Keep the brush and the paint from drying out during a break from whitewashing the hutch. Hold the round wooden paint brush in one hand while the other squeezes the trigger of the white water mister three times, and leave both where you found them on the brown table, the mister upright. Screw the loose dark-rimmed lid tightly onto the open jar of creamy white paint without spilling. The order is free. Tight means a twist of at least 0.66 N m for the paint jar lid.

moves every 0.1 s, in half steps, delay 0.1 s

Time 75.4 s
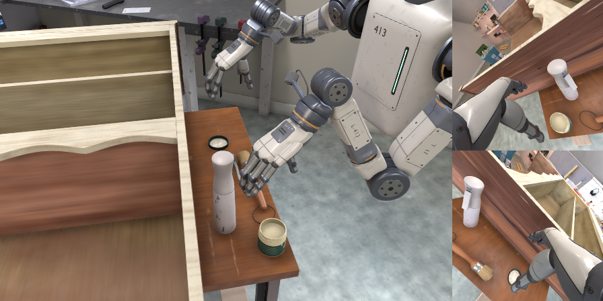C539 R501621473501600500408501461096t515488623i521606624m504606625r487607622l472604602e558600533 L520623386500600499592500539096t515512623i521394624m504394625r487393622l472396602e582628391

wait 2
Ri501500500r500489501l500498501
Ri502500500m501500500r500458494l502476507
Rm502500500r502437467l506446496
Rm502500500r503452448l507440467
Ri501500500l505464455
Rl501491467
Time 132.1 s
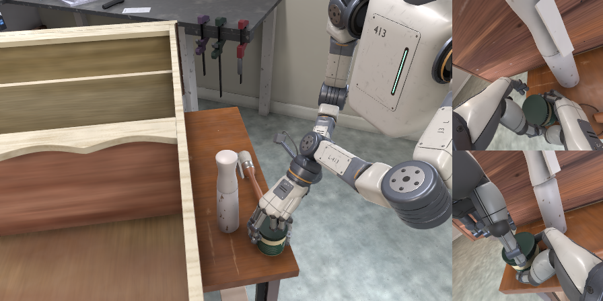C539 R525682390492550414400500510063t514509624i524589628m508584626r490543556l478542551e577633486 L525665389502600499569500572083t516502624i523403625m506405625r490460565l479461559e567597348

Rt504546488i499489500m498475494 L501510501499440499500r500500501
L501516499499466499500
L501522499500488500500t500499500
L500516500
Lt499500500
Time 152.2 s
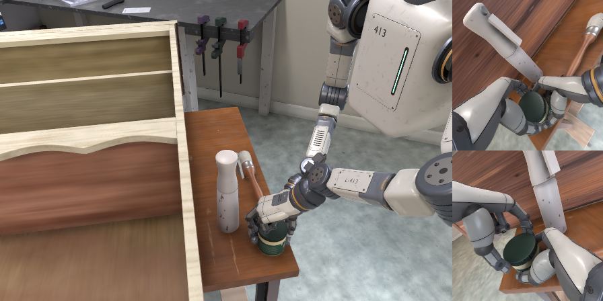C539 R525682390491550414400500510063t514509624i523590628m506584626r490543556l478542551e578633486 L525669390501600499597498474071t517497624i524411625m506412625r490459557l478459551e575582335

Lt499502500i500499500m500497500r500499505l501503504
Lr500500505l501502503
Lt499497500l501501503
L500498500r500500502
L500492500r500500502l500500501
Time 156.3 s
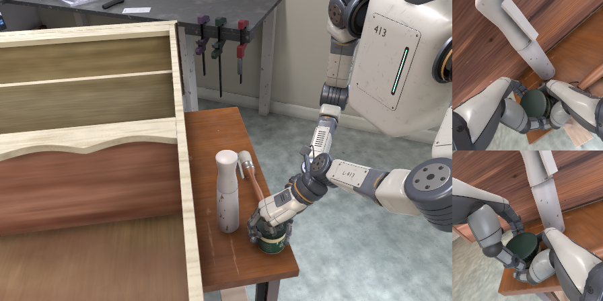C539 R525682391489550414401500513061t521510625i521590628m506582625r490543555l478542550e578633485 L525669390501600498600499501061t532491624i521412625m503418625r490459558l479460552e574585337

Li501526497
hold
Lt492453487i499524497r500499499l500499499
Rt493546487i501491500m500479495 L500500494499504499500
L500500494499508499500
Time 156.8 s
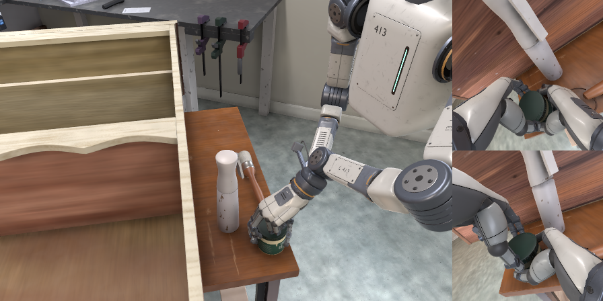C539 R525682390487550414401500515061t520509625i522589628m506582626r490544555l478542550e579633484 L525669390501600498596500527063t517493624i525413625m506416625r490458556l478458551e572590341

L500500494500512500500
Rt492546487i502491500 L500500494500512500500
L500500494500512500500
hold
L498500496497510500500t489453487m501522495r500499500
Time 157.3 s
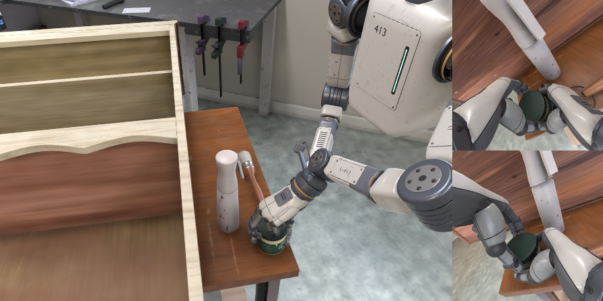C539 R525682390487550414401500515061t519509625i523589628m506582626r490544555l478542550e579633484 L525669390501600499598499522063t518493624i524413625m506416625r490458556l478458551e573589340

Rt491546487i501492500
hold
L498498496500506500500
hold
R500500500500500500500 L500500500500500500500
Lt488453486m502522494
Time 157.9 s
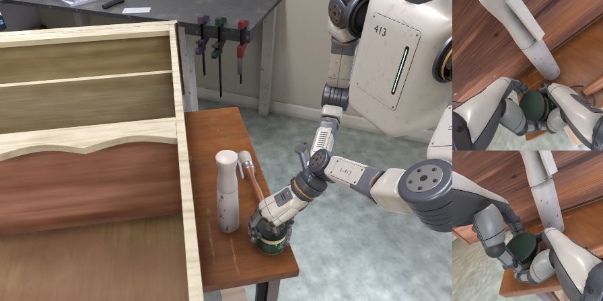C539 R525682390486550415401500516062t518509625i523589629m506582626r490544555l478542550e580633483 L525669390501600499598499521063t518493624i524413625m506416625r490457556l478458551e573589340

Rt490546487i502492500
hold
R500500500500500500500 L500500500500500500500
hold
hold
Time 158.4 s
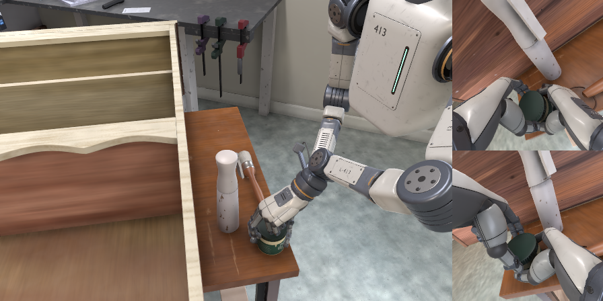C539 R525682390483550415402501520062t518509625i524589629m507582626r490544555l478542550e581633482 L525669390501600498597500525063t514492624i525414625m507415625r490457556l478458551e573590340

Lt494454487
Rt491541490i501494500m500482496 Lt496460492i498521498m500520496
Rt495517498i500497500m500492499 Lt496483499i499509500m500509499
Rt500499500i500501500m500501500 Lt500501500i500499500m500499500
Rt500498500i500502500m500503500 Lt499502499i500497500m500497500
Rt500496500m500505500 Lt498503499i501495500m501495500
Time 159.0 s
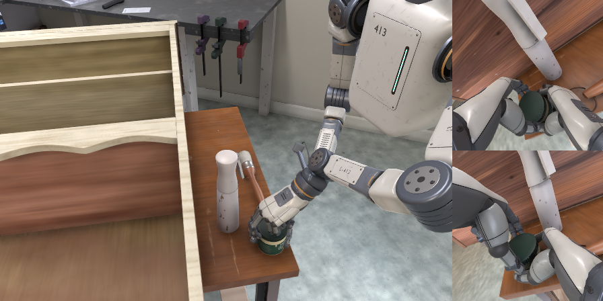C539 R525682390483551415402501520064t518507625i524588629m507582626r490543555l478542550e581633482 L525669390501600498597500525066t515495624i525413625m507415625r490457556l478458551e573590340

Rt499482498i500508498m500518499r500500503l501498502 Lt499513499i500486500m500486500r500502503l500502503
Rt498478496i500513497m500522499r500499504l501498505 Lt500513500i499490500m500489500r500503504
Rt498486498i500513497r500498507 Lt501506500i498498499m499496499r500502506l501502506
Rt498497499i500510497m499506500r500499504 Lt501498501i499503500m499501500l501500504
Rr500500503l500500502 Lt501496501l501500502
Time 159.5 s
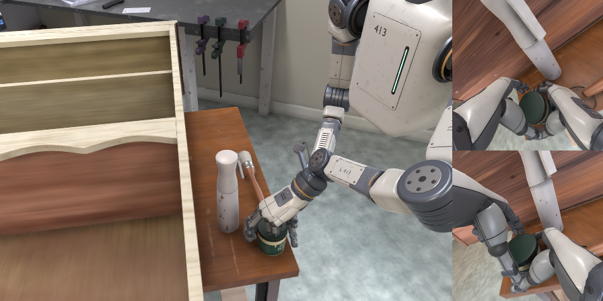C539 R525682390484550415402501519096t516486622i524600626m507605625r490542560l479540555e580633482 L525669390501600498597500523092t514508624i524401626m507402625r490460560l478460554e573589340

Ri500504499r500500502 Lr500500502l500500502
Rt500501501r500500502l500500502 Lt500498500r500500502
Rr500500502 Lr500500502l500500502
Rl500500502 Lr500500502
Rr500499501
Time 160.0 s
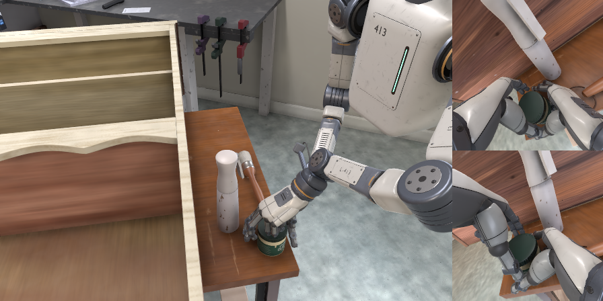C539 R525682390484550415402500518096t515487623i524606624m506606625r490542564l478539558e580633483 L525669390501600498597499523085t515503624i524403626m506403626r490460565l478460559e573589340

hold
Rr500499501l501500501 Ll501501501
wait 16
L500498500
L500492497
L500484497
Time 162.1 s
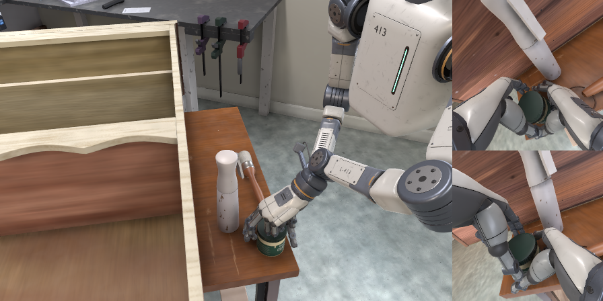C539 R525682390484550415402501519096t515488623i524606624m506606625r490540566l479539559e580633482 L525669390501600498597499523085t515503624i524403626m506403626r490460566l479461560e573589340

R502496507 L499470499
R502492515 L499456499
R504486528 L500444500
R506480535e502494542 L500440500e499462489
R509476543 L500444500e498464490
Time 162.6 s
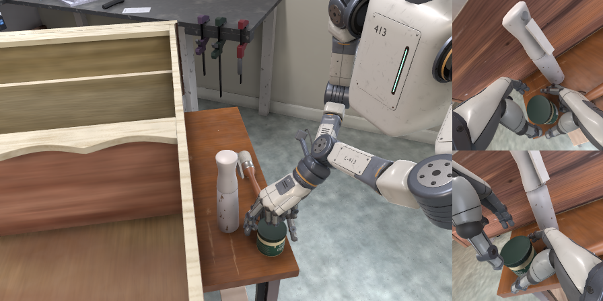C539 R525680395484550415402501519096t515488623i524606624m506606625r490540566l479539559e582632486 L525658389501600498597500523085t515503624i524403626m506403626r490460566l479461560e574584337

R510472549 L500452500e501468490
R509472546 L500466500
R508476539 L499478501
R504484528
R502490518
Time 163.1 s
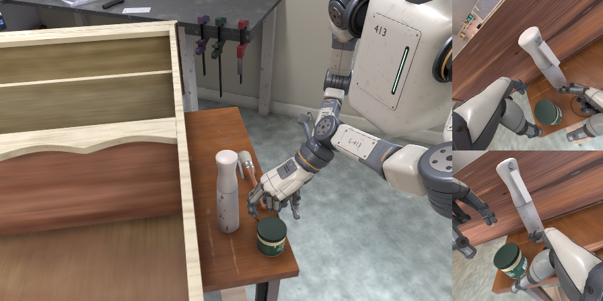C539 R528673406484550415402501518096t515488623i524606624m506606625r490540566l479539559e584629500 L525648389501600498597500523085t515503624i524403626m506403626r490460566l479461560e574577336

hold
L500500500
hold
hold
hold
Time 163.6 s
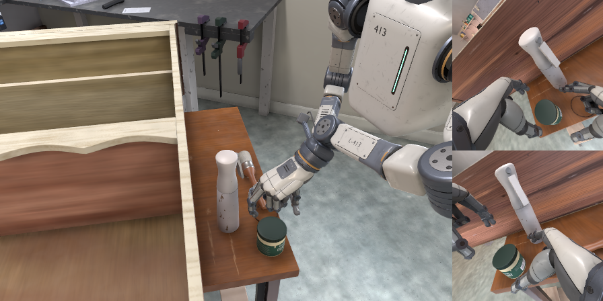C539 R528672408484550415402501519096t515488623i524606624m506606625r490540566l479539559e584628502 L525648389501600498597499523085t515503624i524403626m506403626r490460566l479461560e573577336

hold
hold
hold
hold
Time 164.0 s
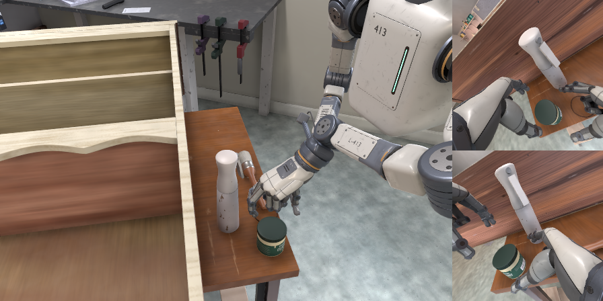C539 R528672408484550415402501519096t515488623i524606624m506606625r490540566l479539559e584628502 L525648389501600498597499523085t515503624i524403626m506403626r490460566l479461560e573577336

hold
hold
hold
hold
hold
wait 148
done
